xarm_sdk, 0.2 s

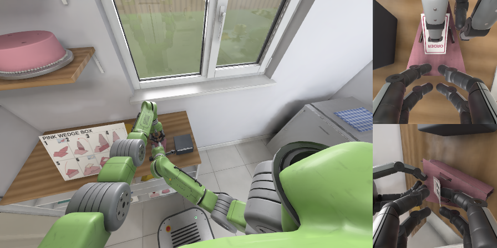R 526 30 952, 76 5 -64, -64 -3 -77, 14, tips 18 -15 147, 18 15 146, -18 15 147, -18 -15 146. L 609 16 936, -18 0 -98, -3 100 0, 9, tips 17 12 147, 18 -13 148, -18 -10 147, -18 10 147. Base. Camera 108 -24 1659, 61 -20 -77, -31 -95 0
right.set_servo_cartesian([526.4, 30.5, 952.5, -130.1, 0.6, -86.9])
right.set_gripper_position(95)
right.move_thumb(18.1, -15.2, 146.9)
right.move_index(18.4, 15.0, 146.2)
right.move_middle(-18.4, 14.6, 146.9)
right.move_ring(-18.4, -14.7, 146.2)
left.set_servo_cartesian([608.9, 16.2, 935.6, 180.0, -10.1, -178.4])
left.set_gripper_position(60)
left.move_thumb(17.2, 11.9, 147.3)
left.move_index(18.4, -13.1, 147.8)
left.move_middle(-18.4, -10.4, 146.7)
left.move_ring(-18.4, 10.4, 146.7)
base.move(0.0, 0.0, 0.0)

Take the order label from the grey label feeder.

right.set_servo_cartesian([536.6, 31.6, 952.6, -130.1, 0.6, -87.4])
right.set_gripper_position(96)
right.move_thumb(18.1, -15.3, 146.9)
right.move_index(18.4, 14.6, 146.7)
right.move_middle(-18.4, 14.5, 146.9)
right.move_ring(-18.4, -14.9, 146.1)
left.set_servo_cartesian([610.3, 13.1, 941.3, 180.0, -10.2, -184.9])
left.set_gripper_position(58)
left.move_thumb(18.2, 10.9, 147.3)
left.move_index(18.4, -12.1, 147.9)
left.move_middle(-18.4, -10.3, 146.8)
left.move_ring(-18.4, 11.3, 146.8)
base.move(0.0, 0.3, 0.0)
